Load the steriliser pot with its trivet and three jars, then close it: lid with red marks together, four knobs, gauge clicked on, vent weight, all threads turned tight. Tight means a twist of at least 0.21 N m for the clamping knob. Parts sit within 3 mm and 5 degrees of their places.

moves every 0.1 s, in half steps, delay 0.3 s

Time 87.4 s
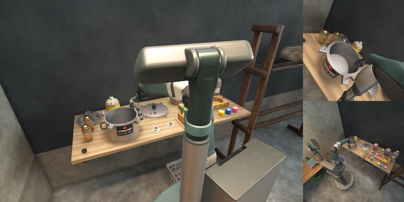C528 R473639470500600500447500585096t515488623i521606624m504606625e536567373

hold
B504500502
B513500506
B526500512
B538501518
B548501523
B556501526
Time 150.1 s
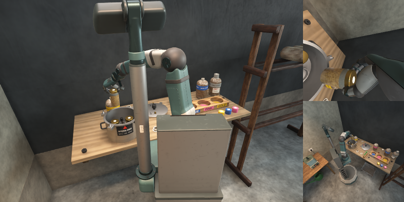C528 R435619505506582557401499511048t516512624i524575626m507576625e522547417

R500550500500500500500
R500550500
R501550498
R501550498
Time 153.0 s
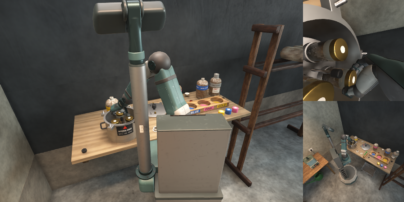C528 R438661506508582557401501512048t516512624i524575626m507576625e508553431

R501508498
R502506499
R500498500500500500500
R500498500
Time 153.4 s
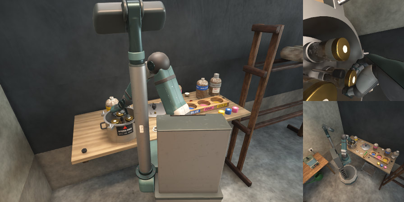C528 R438663506507581558401501512048t515512624i524575626m507576625e507554432

hold
hold
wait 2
Ri499491498
R502500501t500510499i499495499m500495499
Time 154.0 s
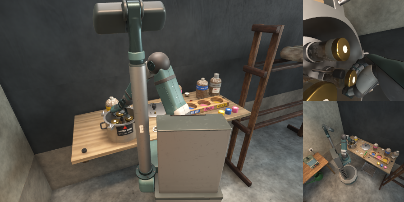C528 R438663506507581558401501512049t515512624i524575626m507576625e507554432

Rt500499500i500501500m500501500
Rt500498500i500502500m500502500
Rt500496500i500504500m500504500
Rt500492500i500513500m500511500
Rt500494500
Rt500499500i500507500m500506500
Rt500502500
Ri499499500
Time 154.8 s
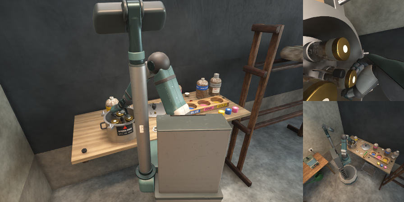C528 R438663506507581558401501512064t515505624i524584626m507584626e507554432

Rt500502500
R501498498
hold
R500498500m500499500
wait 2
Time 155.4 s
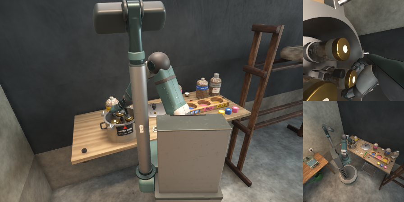C528 R438663506507581558401501512066t515506624i523587626m507587626e507554432

R500498500t500501500i500501500m500499500
R500488500t500505500i500498500m500495500
R500476500
R502458501t500505500m500495500
R505442504498504501500i500498500
R517436515488516505500i500497500
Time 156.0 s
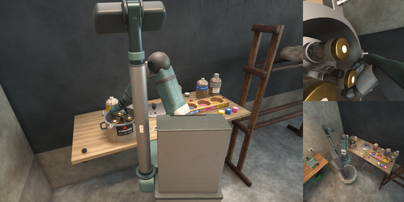C528 R438662506507581558401501512063t515508624i523587626m507585626e507554432

R531438530479530509500
R542446541471540513500i500497500
R547452547469546514500t500501500i500501500m500499500
R549458547471548515500t500508499i500498499m500496499
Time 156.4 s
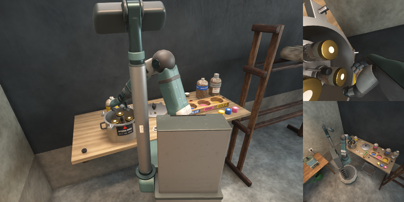C528 R439650507509584554401500517055t515513624i523584626m507581626e513551427

R549462547471548515500t500503500i500499499m500498499
R551466548473548513500t500499500i500498500m500501500
R553470548473548513500
R553472548475550514500t500497500
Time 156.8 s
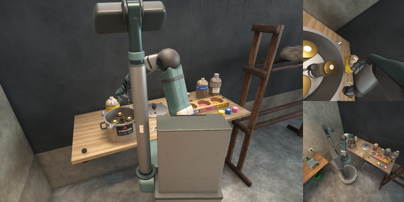C528 R449640515514594531412497548051t515515624i523583626m507579625e517550427

R553474546475550514500
R553476546477550514500
R553478546477552514500
R554482544477552514500
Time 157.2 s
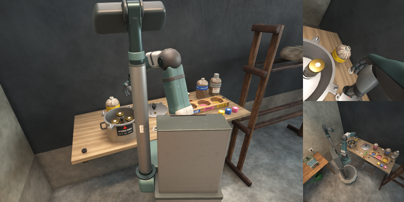C528 R459633524510599506436502577051t515514624i523581626m507580625e518550430

R554486544479552515500
R552498544480552513500
R549512541480550513500
R549526541480552513500
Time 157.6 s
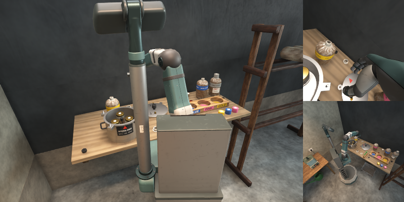C528 R469629533497599486469512594052t515513624i523581626m507580625e519552436

R547536540480552511500
R547542538478552510500
R547544538478554510500
R547544538481554509500
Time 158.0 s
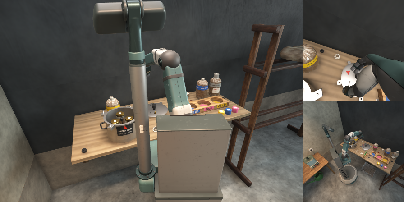C528 R479631541479595476506526596052t515513624i523581626m507580625e520555444

R545546538483552508500
R546548536481554507500
R546548536481554507500
R543550537482554505500
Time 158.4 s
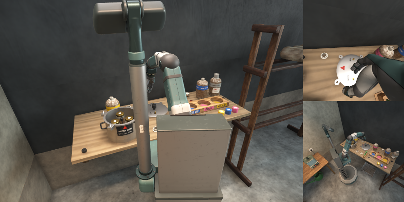C528 R488640549461588473540542581052t515513624i523581626m507580625e521561454

R542552537482554503500
R542556537482556503500
R538560536485554502500
R531562532485546500500
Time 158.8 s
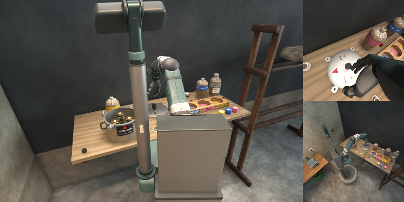C528 R497650558447583480565555552052t515513624i523581626m507580625e522570465

R520558524488538499500
R508546515494522500500
R499528504498508499500
R496514499
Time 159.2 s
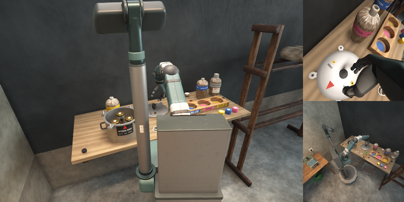C528 R504663566441580492578560516052t515513624i523581626m507580625e524582476

hold
hold
hold
hold
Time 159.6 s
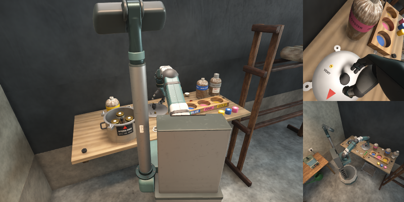C528 R505670568440580495580560506052t515513624i523581626m507580625e524587479

R500500500
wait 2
R500508500
R500518500
R496530499
R492538500500498500500t500501500
R484538499500496500500t500508499i500496499m500496499
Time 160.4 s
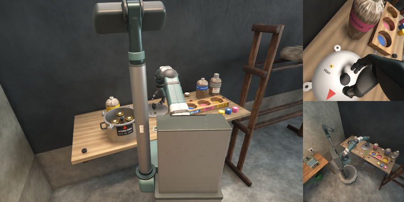C528 R505671568440580495580560506052t515513624i523581626m507580625e524587480

R480532498500496500500t500502500i500497500m500498500
R482524497t501511499i500494499m500494499
R488516499500498500500t500498500i501500500m500500501
R494508500m500501500
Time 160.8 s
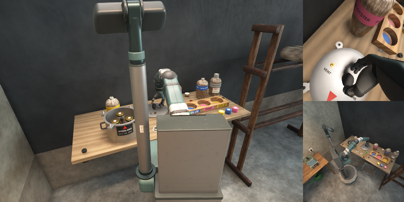C528 R503679567440580494579560508046t515517624i523579625m507578625e523590481

Rt500495501
hold
Rt500505500i500495500m500495500
Rt500506500m500495500
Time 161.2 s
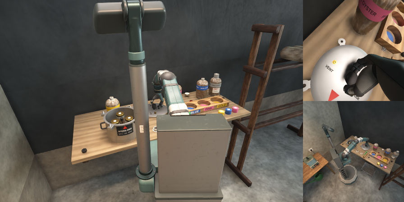C528 R500682567440580493579560509045t515517624i524577625m507577625e521592482

Rt500506500i500495500m500495500
Rt499500500i499500500m500499500
Rt501512498i499495499m500495498
Rt502524494i498489498m499489497
Rt503532490i498484497m499485495
hold
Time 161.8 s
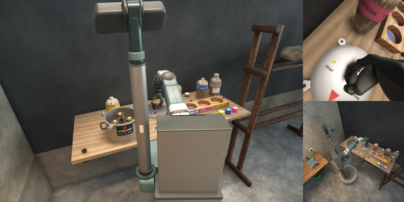C528 R500682567440580493579560509040t515519625i524574625m507574625e521592482

Rt503531490i499483496m500484495
hold
hold
hold
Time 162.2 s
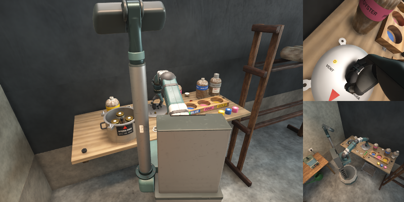C528 R500682567440580493579560509034t515523624i524572625m506572625e521592482

hold
hold
R502496501
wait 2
R502486501
R500472500
R498446499500498500500
R497422495500496500500t504529490i497482495m499482493
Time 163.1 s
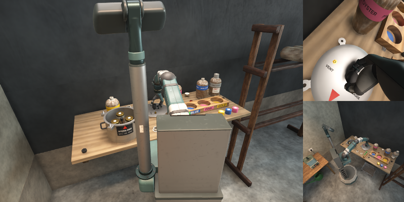C528 R500682567440580493579560508034t515523624i525572625m507572625e521592482

R491396489502488501500
R481386480502478501500
R473388471500472500500
R468396466500468500500
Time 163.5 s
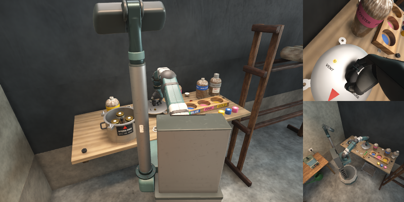C528 R499671567441580491579560510034t515524624i525574625m507573626e521589480

R465402461500464500500
R464410459500462500500
R463420456500464500500
R463428454500464500500
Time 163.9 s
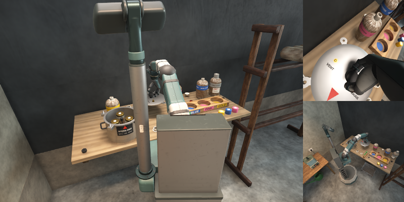C528 R493649560444580479575560527034t516524624i524574625m507573626e520580474

R464436452500462500500
R464440450500462500500
R464444450500464500500t501528490
R463446448502464501500
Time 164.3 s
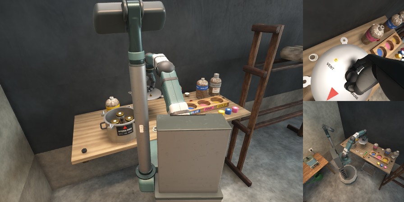C528 R485633550452580464565560547034t517524624i524574625m507573626e517572467

R463448448500464500500
R461450445500464500500
R461454447500464500500
R460456445500464500500
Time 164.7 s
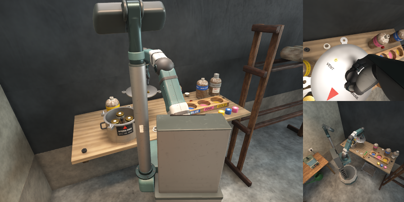C528 R477623538463580452549560563034t516524624i524574625m507573626e515566459

R458464444500462500500
R458472444500462500500
R458480444500464500500
R457488446500464500500
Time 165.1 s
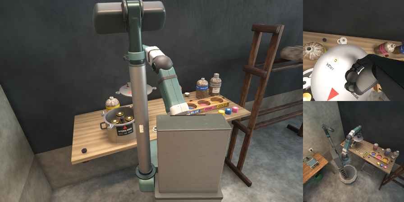C528 R468614526478580444530560574034t516524624i524574625m507573626e512562452

R457500446502464501500
R457512446502464501500
R456522444500464500500
R456532444500464500500
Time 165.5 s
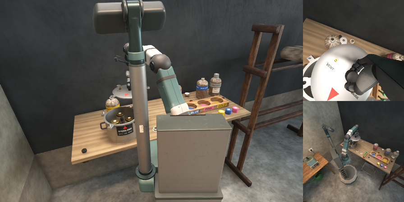C528 R459612514494580440508561579034t516524624i524574625m507573626e510559446

R455546446500464500500
R457556448500466500500
R469562462502476501500
R481558478502486501500
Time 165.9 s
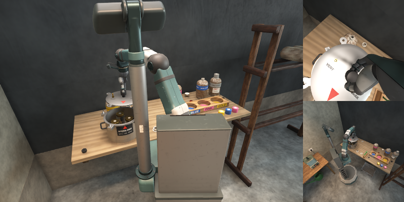C528 R449620501511580440486561578034t516524624i524574625m507573626e507557441

R494542492
R498524499500498500500
R502508501
hold
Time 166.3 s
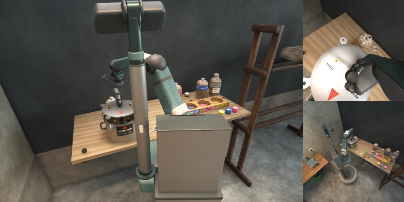C528 R444634494521580443473561575034t515524624i524574625m507573626e504558439

R502492501
hold
hold
R502494501
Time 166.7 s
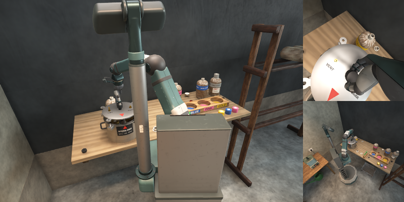C528 R444637494521579443473561575034t515524624i524574625m507573626e503558439

R502496499500496500500
R503498497
R503500497500496500500
R502502499
R500504500
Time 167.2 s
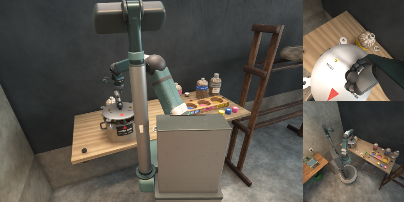C528 R444637494522579443472561574034t515524624i524574625m507573626e503558439

R499504502
R502502501
R502502501
R500502500
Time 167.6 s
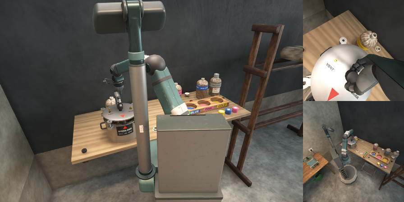C528 R444640494523579443471561574034t515524624i524574625m507573626e503558439

R500502500
R502502501
R502504501
R500504500
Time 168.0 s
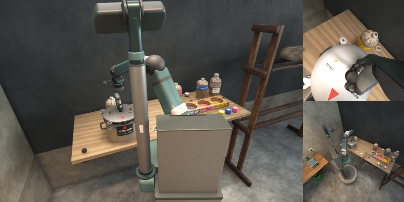C528 R444642494523579443471561574034t515524624i524574625m507573626e502559440

R500504500
R502502501
R502502501
R500504500
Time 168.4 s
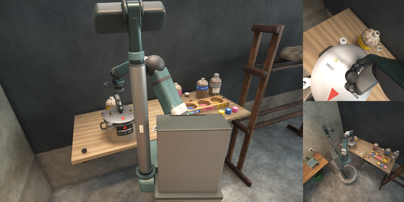C528 R444644494523579443471561574034t515524624i524574625m507573626e502559440

R500504500
R502502501
R502504501
R502502501500500500500
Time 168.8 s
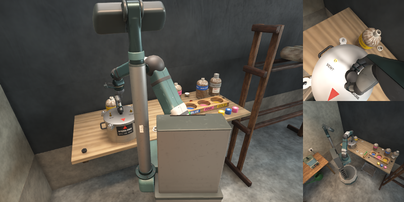C528 R444646494523579444471561574034t516524624i524573625m506573625e501559441

R500502500
hold
hold
R501502498t500516497i499492499m500492498
R502498499t500501500i500501500m500500501
